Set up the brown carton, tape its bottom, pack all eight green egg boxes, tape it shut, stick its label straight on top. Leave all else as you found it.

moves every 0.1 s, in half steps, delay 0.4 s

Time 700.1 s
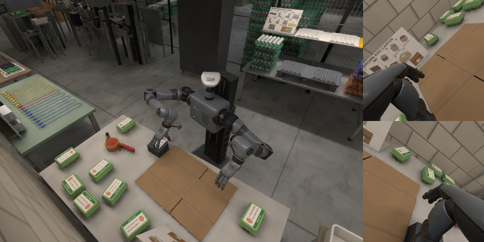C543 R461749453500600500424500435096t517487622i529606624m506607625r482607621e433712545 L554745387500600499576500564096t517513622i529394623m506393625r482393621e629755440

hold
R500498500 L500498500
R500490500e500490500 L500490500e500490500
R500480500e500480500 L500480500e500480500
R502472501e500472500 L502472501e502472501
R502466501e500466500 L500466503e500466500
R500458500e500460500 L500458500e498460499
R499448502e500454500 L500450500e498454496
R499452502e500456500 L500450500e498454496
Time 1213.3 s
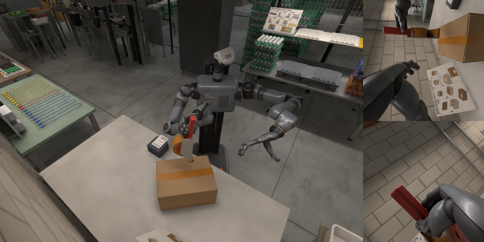C543 R506670408507508401403476491016t516530624i525563624m506563625r486561620e473740483 L581683374482562424598507483096t517537606i532370606m506369607r480369604e663679473

B500500497
B500500489
B500500475
R498498503 L496500502 B500500461
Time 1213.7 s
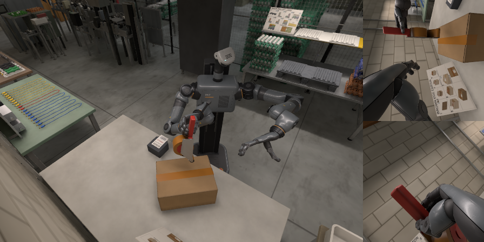C543 R507670408507507401403477491016t517530623i525564624m506563625r486561620e474740483 L582683374482562424598507483096t517537606i532370606m506369607r480369604e663679473

R493498502 B500500449
L493498502 B500500441
R498498503t504527490r500496498 L496498502 B500500434
R499498504 B500500429
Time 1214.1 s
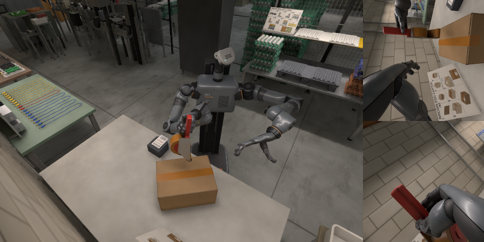C543 R501670411503507400403476496016t517530623i525564624m506563625r486561620e472740485 L574683373478562425597508478096t517537606i532370606m506369607r480369604e661679469

B500500425
R500498503500502500500 L499498502 B500500423
B500500424
B500500427
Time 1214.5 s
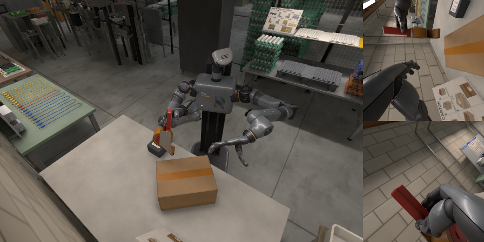C543 R476670424484507401404477514016t517530624i525564624m506563625r486560620e462740501 L541683373465562430592507461096t517537606i532370606m506369607r480369604e646679453

B500500433
B500500441
L504498501 B500500451
B500500462
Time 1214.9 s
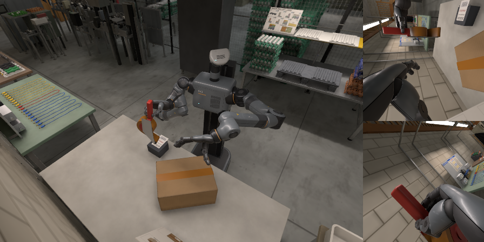C543 R449671446462507408410477536016t518530624i525564624m506563625r486560620e454740524 L501683382450562440581507441096t517537606i532370606m506369607r480369604e622679436

R504496498 B500500475
L506500499 B500500487
R505498496 L507498498
L507498498
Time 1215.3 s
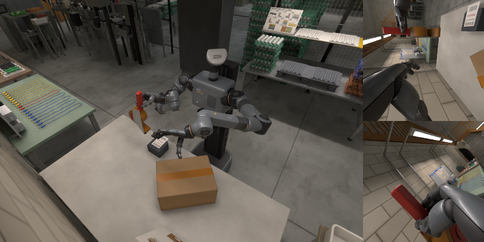C543 R434670466447507416417477551016t518530624i525564624m506563625r486560620e452740543 L474683394441562449569507428096t517537606i532370606m506369607r480369604e600679426

hold
hold
hold
R486504505500492500500
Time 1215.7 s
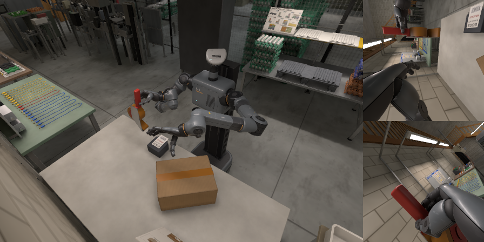C543 R431670470444507418419477553016t518530624i525564624m506563625r486560620e452740548 L469683397439562451567507426096t517537606i532370606m506369607r480369604e594679424

R473506509500482497500
R456496515499474494500t503528489m500498499r500498500
R443480519499468494500
R439468521498466493500e487496548
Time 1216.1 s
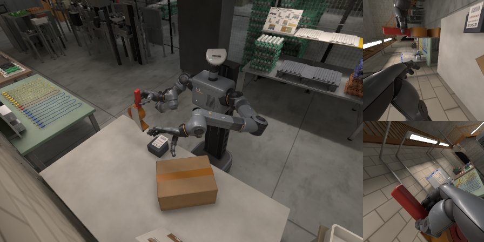C543 R431671470444507417418477553016t518530624i525564624m506563625r486560620e452740548 L469683397439562451567507426096t517537606i532370606m506369607r480369604e594679424

R440462520496468495500e483488540
R441464518498470496500r500496498e485486534
R440474517499470494500e486488532
R440490517499470494500e491492536
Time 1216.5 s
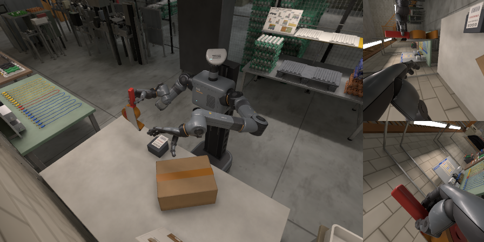C543 R421669472463509407408481535016t517531624i525564624m506563625r486561620e451743558 L469683397439562451567507426096t517537606i532370606m506369607r480369604e595679424

R440504517496470495500e495496539
R442524517496470495500
R445542516499470494500
R449560514499472494500
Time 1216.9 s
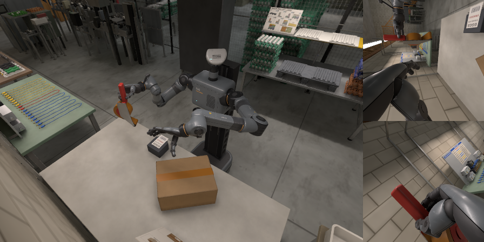C543 R409663475487509401402486512016t518531623i525564624m506563625r486560620e448740565 L469683396439562451567507426096t517537606i532370606m506369607r480369604e595679424

R453570512498474496500
R459578511498476496500
R464578511498478496500
R470578507498480496500
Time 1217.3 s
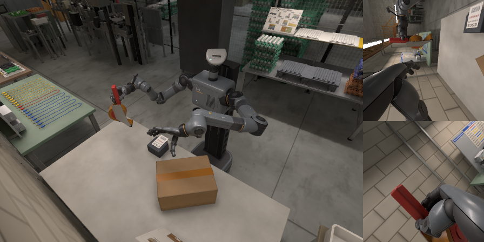C543 R397670477510508401401491489016t517531623i525564624m506563625r486561620e447740575 L469683397439562451567507426096t517537606i532370606m506369607r480369604e594679424

R474578505500480497500
R478578506501480496500
R479578504499482494500t505527490m500497500r500497499
R480582503499480494500
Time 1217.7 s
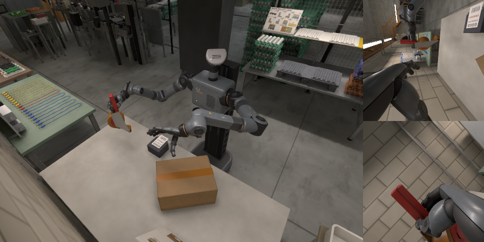C543 R389687479528505404404494472016t517531623i525564624m506563625r486561620e450741585 L469683397439562451567507426096t517537606i532370606m506369607r480369604e594679424

R482584504500478497500
R485582504500472497500
R487576500501470496500
R494558498508476503500
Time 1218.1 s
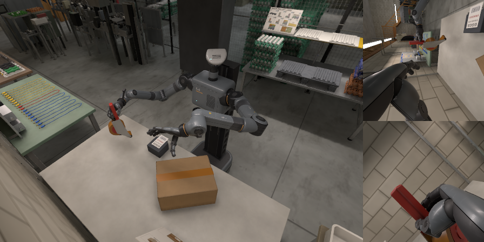C543 R384705480542503409409497458016t518531624i525564624m506563625r486561620e451741587 L469683397439562451567507426096t517537606i532370606m506369607r480369604e594679424

R501542498518484513500
R503534500524490518500
R502532501526490519500
R500528500524488521500
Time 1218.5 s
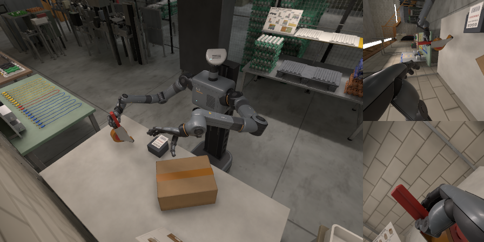C543 R381723481559502419419500441016t518531624i525564624m506563626r486561620e450742579 L469683397439562451567507426096t517537606i532370606m506369607r480369604e594679424

R498524499523488523500
R500520497525488524500
R501518498525488524500
R501518498522486524500
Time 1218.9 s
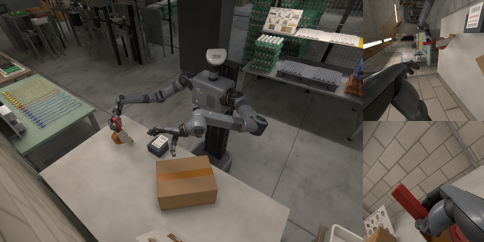C543 R382732481565523427425500434016t518531624i525564624m506563626r486561620e446738577 L469683397439562451567507426096t517537606i532370606m506369607r480369604e594679424

R502520497522484524500
R502522497523484525500
R501522498522486527500
R501526498519484527500
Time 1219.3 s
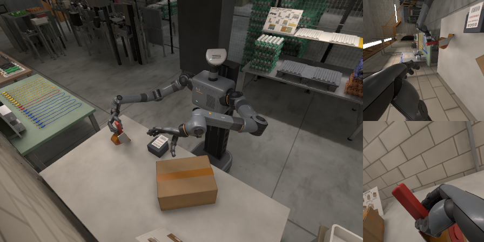C543 R382738481565546440432500427016t518531624i525564624m506563626r486561620e442732575 L469683397439562451567507426096t517537606i532370606m506369607r480369604e594679424

R501534498518484529500t501526490i498479492m500496498
R501540498518484529500
R502540497517486528500
R502538497515486526500t498524490
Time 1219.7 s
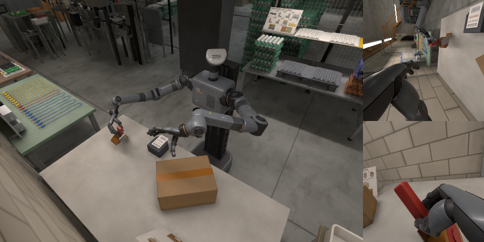C543 R382743481560567456441500419016t520532623i525566625m506563626r486560620e439728573 L469683396439562451567507426096t517537606i532370606m506369607r480369604e594679424

R502538497511488526500
R502538497508488526500
R504540498509488524500
R504540498509490524500
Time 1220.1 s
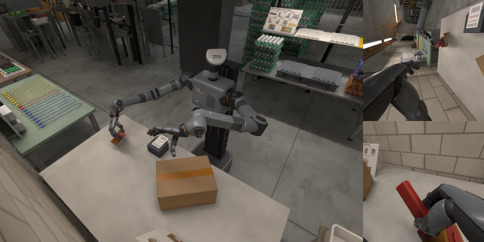C543 R382753481549583473451501413016t521532623i525567625m506563626r486559619e438726570 L469683397439562451567507426096t517537606i532370606m506369607r480369604e595679424

R504540498509490524500t497524491i498477491r500499500
R504542498507490523500
R504544498506492525500
R504546498506494525500
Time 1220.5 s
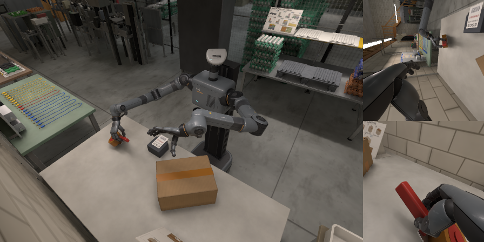C543 R382762481535592484459500409016t521533623i525567625m506563626r486559619e439728570 L469683397439562451567507426096t517537606i532370606m506369607r480369604e594679424

R504546498506494525500
R503546500506494525500
R503544500506494522500
R504526498505496514500
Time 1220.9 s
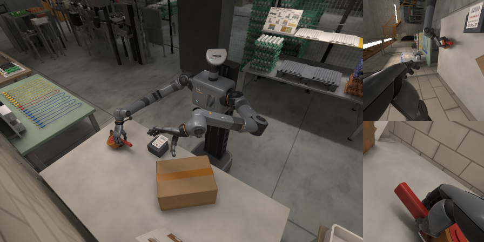C543 R382773480515599494464500407016t520532623i525567625m506563625r486560620e441732573 L469683397439562451567507426096t517537606i532370606m506369607r480369604e594679424

R503510500505500504500t499519494i499484495m500497500
Rt500507498i500495499m500499500r500499500
Rt501500500i500501500m500501500r500501500
Rt501500500i500502500m500502500r500502500
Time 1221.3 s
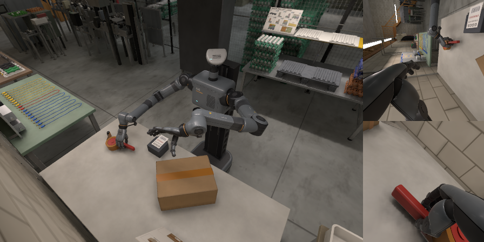C543 R382781480500600499468499405016t518531623i525565625m506563625r486560620e443734574 L469683397439562451567507426096t517537606i532370606m506369607r480369604e594679424

Rt500499500i500503500m500503500r500503500
Rt500499499i500503500m500503500r500503500
Rt500495499i501505500m500506499r499506500
Rt499488499i501510500m500510499r499511501
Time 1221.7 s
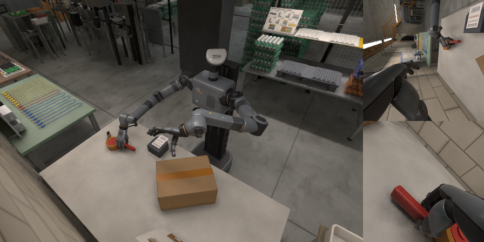C543 R382782480500600501467501406019t518529624i525566625m506564625r486561620e444735574 L469683397439562451567507426096t517537606i532370606m506369607r480369604e594679424

Rt499488500i501510500m500511499r499511501
Ri501506500m500508500r499510501
hold
hold
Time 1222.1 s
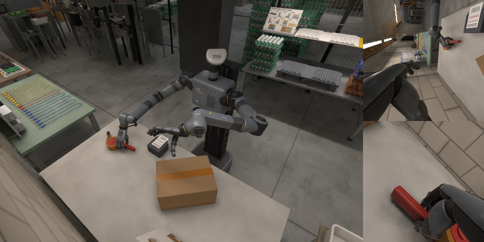C543 R382782480500600500467500406027t518526623i526571625m506569625r486566620e444735574 L469683397439562451567507426096t517537606i532370606m506369607r480369604e594679424

R500496500r500502500
R500468500r500501500
R500438500
R502422501
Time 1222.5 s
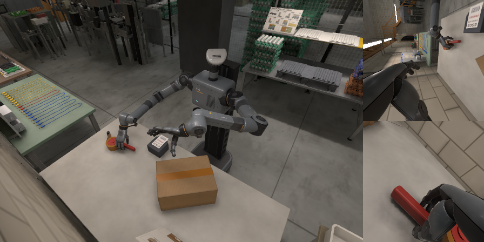C543 R382782480500600500467500405046t517516623i526579625m506578625r485578621e443735574 L469683397439562451567507426096t517537606i532370606m506369607r480369604e594679424

R502422501e483470510
R500422500
R500430500
R500456500
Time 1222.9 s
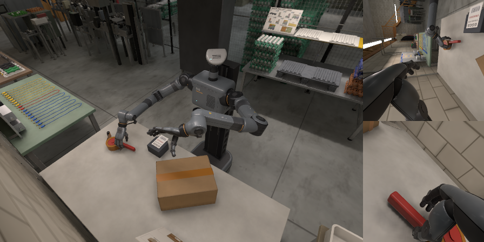C543 R382773480500600500467500406047t517515623i526579625m506578625r485578621e442733574 L469683397439562451567507426096t517537606i532370606m506369607r480369604e594679424

R500484500
hold
hold
B499500499
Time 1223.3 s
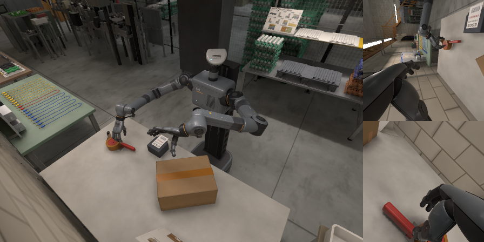C543 R382757480500600500467500406047t517515623i526579625m506578625r485578621e439727576 L469683397439562451567507426096t517537606i532370606m506369607r480369604e594679424

B495500493
B487500481
R501498506 B478501466
L500494510 B469501452
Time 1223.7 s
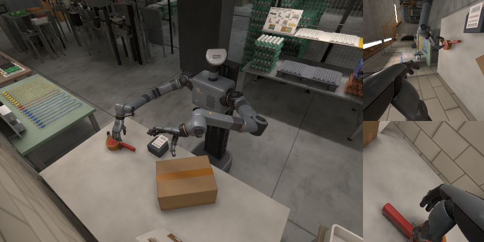C543 R382757480500600501467501405047t517515623i526579625m506578625r485578621e439726575 L469683397439562451567507426096t517537606i532370606m506369607r480369604e594679424

R500496510497500500500 B461502442
B455503435
R502498504 L503498502 B451503428
B450504427
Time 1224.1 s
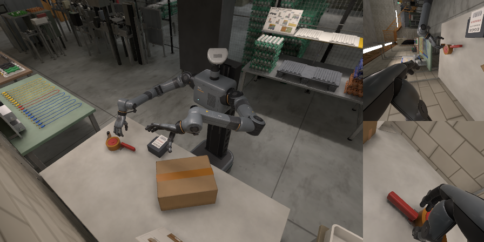C543 R383757497500600501461501408047t517515623i526579625m506578625r485578621e444726585 L463684407436562456562508422096t517537606i532370606m506369607r480369604e592679427

B448504426
B450504428
B453503434
B458503441
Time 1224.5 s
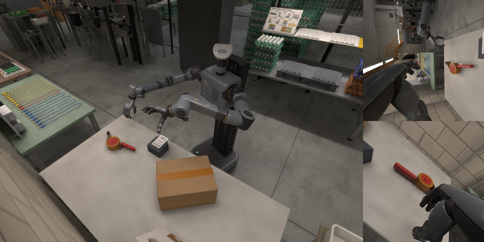C543 R390757549500600500443500418047t517515623i526579625m506578625r485578621e467726620 L451683444428562469545507411096t517537606i532370606m506369607r480369604e581679435

R499500494 B464502450
L499502494 B472501462
R496502495 B480501475
R498502493 L498504493 B490501487
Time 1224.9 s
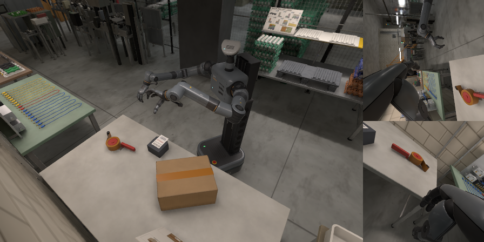C543 R410757600500600500427500432047t517515623i526579625m506578625r485578621e501726653 L447683485423562485524507403096t517537606i532370606m506369607r480369604e571679448

R498502493 L498504493
hold
R497502498
hold
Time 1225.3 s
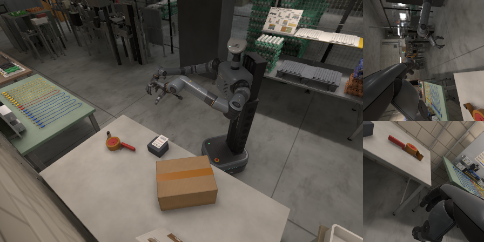C543 R425757622500600499420499440047t517515623i526579625m506578625r485578621e524726668 L450683504422562493514507401096t517537606i532370606m506369607r480369604e568679456

hold
hold
hold
hold
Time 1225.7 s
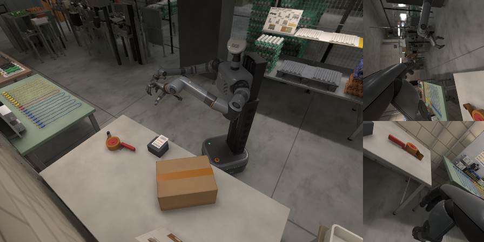C543 R424757621500600500420500440047t517515623i526579625m506578625r485578621e524726669 L449684503422562494514507401096t517537606i532370606m506369607r480369604e569679456

hold
hold
Lt500499501i500502502
Lt500494505i499507507m500504504r500502501
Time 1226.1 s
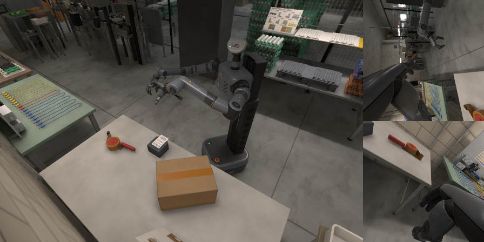C543 R424757622500600500420500440047t517515623i526579625m506578625r485578621e524726669 L449683504422562494514507401096t517537606i532370606m506369607r480369604e568679456

Lt500487510i498515513m500507508r501507506
Lt500480513i498520514m500517513r501514511
Lt500483510i498515509m500519513r502517513
Li499511506r501512509
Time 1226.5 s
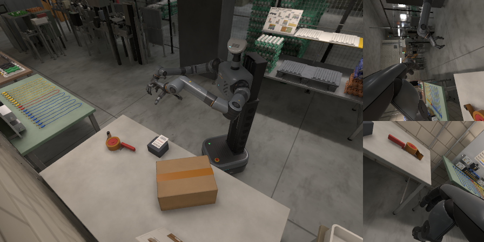C543 R425757622500600500420500440047t517515623i526579625m506578625r485578621e525726669 L449683504422562494514507401096t517537607i532371607m506369607r480369604e568679456

Lt500495503m500509505r501507505
Lt500497502r501507503
hold
Lt499497501i500502501m500501500
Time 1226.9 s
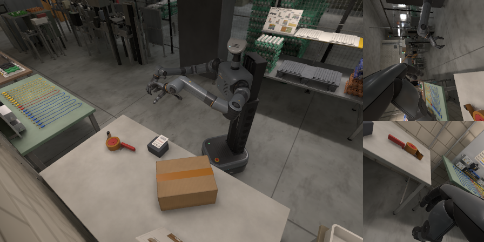C543 R425757622500600500420500440047t517515623i526579625m506578625r485578621e525726669 L449683504422562494514507401096t517517620i529390622m506387622r481385616e568679456

L503504500502496501500t499492502i499510502m500506500r501507501
L504514498508488503500t500487501i498516501m500512499r501512501
L507522498511482506500t500485501m500511500r501513500
L508526499514478508500t500488500i499509499m500511500r501511500
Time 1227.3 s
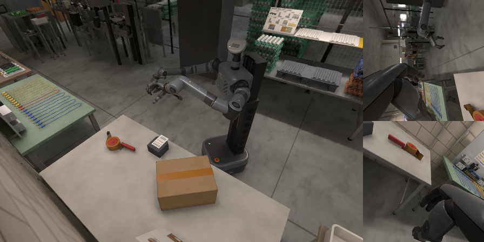C543 R425757622500600500420500440047t517515623i526579625m506578625r485578621e525726669 L449683504422562494514507401096t517513622i529394623m506393625r482393620e568679456

L510528500514478508500t500489500i499510500m500512500r501511500
L512526501512480507500t500488500i499512500m500512500r501512500
L510522500512482507500t500488500i499512500m500512500r501512500
L509520502511484506500t500490500i499511500m500512500r501512500
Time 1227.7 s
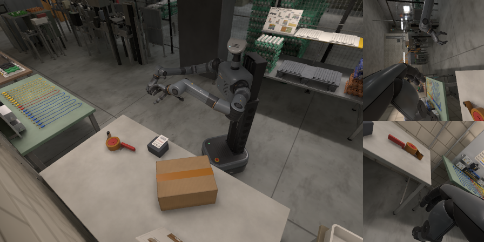C543 R425757622500600500420500440047t517515623i526579625m506578625r485578621e525726669 L450687503421560489525515405072t517497624i527411625m506406625r483407621e574680454

L509520502509484504500t500491500i500505500m500512500r501511500
L509520502511484506500t500498500i500504500m500505500r500505500
L509522502511484506500t500498500m500504500r500504500
L509524502511482506500t500500499m500501500
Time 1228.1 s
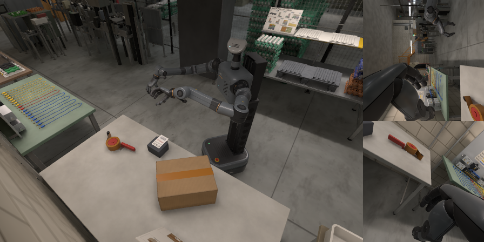C543 R425757622500600500420500440047t517515623i526579625m506578625r485578621e525726669 L453692504420558484536524410047t517485624i526424625m506419625r484420621e578682452

L510526503512480507500t500494499i500504499m500503499
L513528502514478508500t500498500i500501500m500501500
L516532502517474508500t500496500i500502500m500501500
L516536505518470509500t500493499i500504500m500503500
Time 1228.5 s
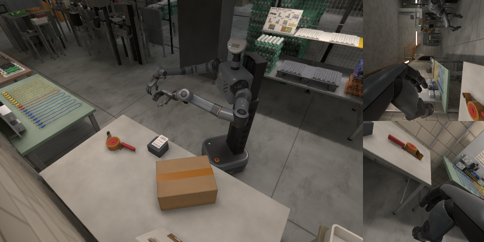C543 R425757622500600500420500440047t517515623i526579625m506578625r485578621e525726669 L455696504420556479545533417035t517480624i526429625m506428625r485428621e580689451

L516538505517470510500t500501500i500499500m500499500
L516538505517470510500m500499500
L518538503518468509500
L518538503518468509500
